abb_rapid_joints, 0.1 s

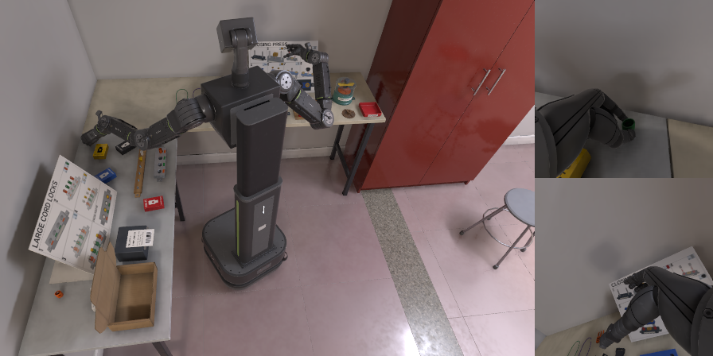R joints -29 34 72 128 91 -64 54, 347 -460 366, 66 68 -32, 71 -70 1, 81, tips 13 -10 103, 18 89 104, 3 90 105, -11 90 102, -24 88 86. L joints 34 26 0 44 -22 -49 113, 615 562 23, 59 10 -80, 17 -99 0, 4, tips 13 -26 104, 13 -49 105, 6 -37 62, -8 -34 54, -18 -33 49. Torso joints 795. Base. Camera -923 597 1309, 50 -40 -77, -56 -82 6
T_ROB_R: MoveAbsJ [-29.4,34.1,71.7,127.7,90.6,-64.0,54.5], vmax, fine, tool0;
T_ROB_R: g_MoveTo 80.6;
T_ROB_R: Set_thumb [12.5,-10.4,103.3];
T_ROB_R: Set_index [17.8,89.0,104.3];
T_ROB_R: Set_middle [3.3,89.6,105.3];
T_ROB_R: Set_ring [-10.6,89.9,102.2];
T_ROB_R: Set_little [-23.6,87.8,85.8];
T_ROB_L: MoveAbsJ [34.2,26.4,-0.2,44.3,-21.6,-49.2,113.2], vmax, fine, tool0;
T_ROB_L: g_MoveTo 4.1;
T_ROB_L: Set_thumb [12.8,-26.3,104.1];
T_ROB_L: Set_index [13.2,-49.4,105.1];
T_ROB_L: Set_middle [5.7,-36.7,61.5];
T_ROB_L: Set_ring [-8.2,-33.6,54.5];
T_ROB_L: Set_little [-17.8,-32.8,49.4];
Set_torso [794.6];
Set_base [0.0,0.0,0.0];

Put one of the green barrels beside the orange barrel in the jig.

T_ROB_L: MoveAbsJ [34.2,26.4,-0.1,44.5,-21.4,-49.3,113.1], vmax, fine, tool0;
T_ROB_L: g_MoveTo 0.5;
T_ROB_L: Set_thumb [13.3,-32.8,103.1];
T_ROB_L: Set_index [14.0,-44.8,104.1];
T_ROB_L: Set_middle [5.7,-36.6,58.9];
T_ROB_L: Set_ring [-8.2,-33.6,52.1];
T_ROB_L: Set_little [-17.2,-32.8,48.3];
Set_base [0.0,-0.1,0.0];
